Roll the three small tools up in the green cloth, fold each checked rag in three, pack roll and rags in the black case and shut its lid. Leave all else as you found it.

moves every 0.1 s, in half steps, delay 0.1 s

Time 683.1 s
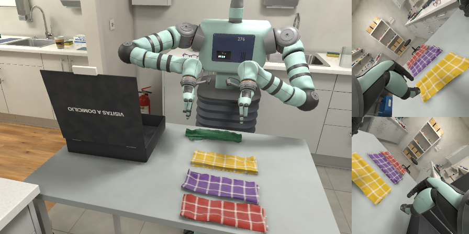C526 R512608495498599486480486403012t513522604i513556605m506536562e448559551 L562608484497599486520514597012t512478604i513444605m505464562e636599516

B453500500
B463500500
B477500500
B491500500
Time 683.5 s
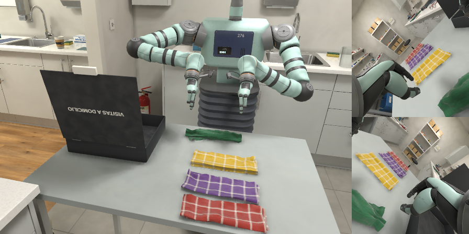C526 R515608512498599486480486403012t513522604i513556605m506536562e452559567 L565608501497599486520514597012t512478604i513444605m505464562e639599532

hold
hold
hold
hold
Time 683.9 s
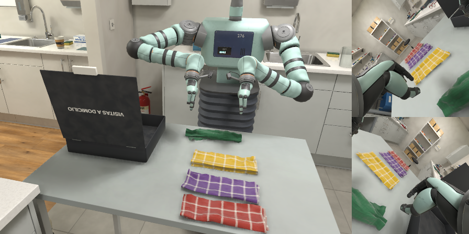C526 R515609510498599487480487403012t513522604i513556605m506536562e452559567 L565609499497599487520513597012t512478604i513444605m505464562e639599532

hold
hold
hold
hold
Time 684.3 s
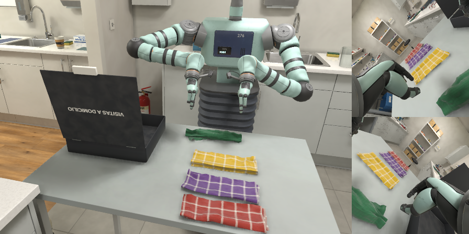C526 R515608511498599486480486403012t513522604i513556605m506536562e452559567 L565608500497599486520514597012t512478604i513444605m505464562e639599532

Li500499500
Lt500504501i500494501m500500505
Lt500514502i500483502m499494522
Lt500525501i502475500m497473538
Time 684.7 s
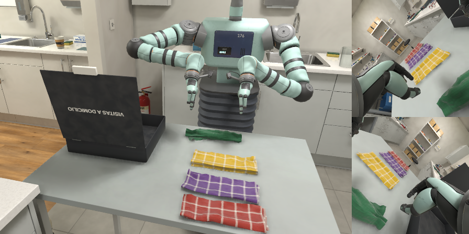C526 R515609511498599486480486403012t513522604i513556605m506536562e452559567 L565608500497599486520514597021t512483605i513436607m504464570e639599532

Lt500527498i502476497m499452535
Li502484497m500454519
Li502492498m500476505
Li503497500m500488500
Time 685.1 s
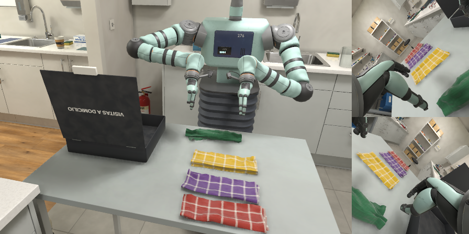C526 R515609511498599486480486403012t513522604i513556605m506536562e452559567 L565608500497599486520514597081t512509604i516411604m504416606e639599532

hold
hold
hold
Rt500496501i500506501m499500505
Rt500485502i500517502m498506522
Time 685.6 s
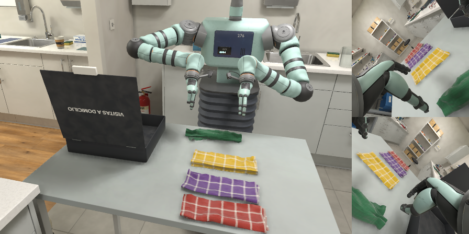C526 R515609511498599486480486403012t513522604i513557605m506536562e452559567 L565608500497599486520514597081t512510603i518413605m504410606e639599532

Rt500475501i502525501m497527538
Rt500473498i504523498m496548535
Rt500481497i505516497m499545520
Rm502528505
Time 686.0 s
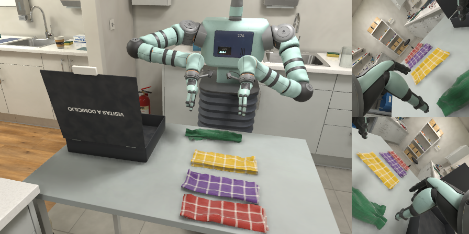C526 R515609511498599486480486403068t513496605i516582606m501570604e452559567 L565608500497599486520514597081t512510603i518413605m504410606e639599532

Rm502512500
Rm501505499
R502498502t500503501i500496501m500498499 L502498502t500493501i500503500m500503499
R502504504t500509501i500490501m500491500 L502506504t500488501i500508500m500509499
